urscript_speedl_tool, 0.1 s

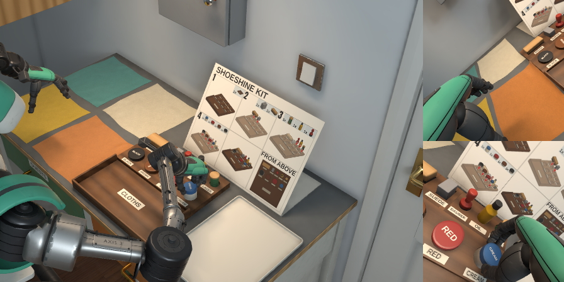R -56 1115 1115, 0 100 1, 69 -1 72, 33, tips 14 21 124, 24 68 126, 6 70 125, -10 42 56, -22 42 51. L -481 959 1312, 0 100 0, -74 0 -67, 96, tips 15 12 123, 21 -106 124, 4 -106 125, -13 -107 122, -28 -104 102. Base. Camera 1172, 0 65 76, 100 -1 0

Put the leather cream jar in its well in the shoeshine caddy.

speedl(in_tool([0.000, 0.000, 0.022, 0.00, 0.00, 0.00]), a=5) # right
rq_move(206) # right
set_thumb([0.000, 0.000, 0.000]) # right
set_index([0.000, 0.000, 0.000]) # right
set_middle([0.000, 0.000, 0.000]) # right
set_ring([0.000, 0.000, 0.000]) # right
set_little([0.000, 0.000, 0.000]) # right
speedl(in_tool([0.000, 0.000, 0.000, 0.00, 0.00, 0.00]), a=5) # left
rq_move(0) # left
set_thumb([0.000, 0.000, 0.000]) # left
set_index([0.000, 0.000, 0.000]) # left
set_middle([0.000, 0.000, 0.000]) # left
set_ring([0.000, 0.000, 0.000]) # left
set_little([0.000, 0.000, 0.000]) # left
set_base([0.000, 0.000, 0.00])
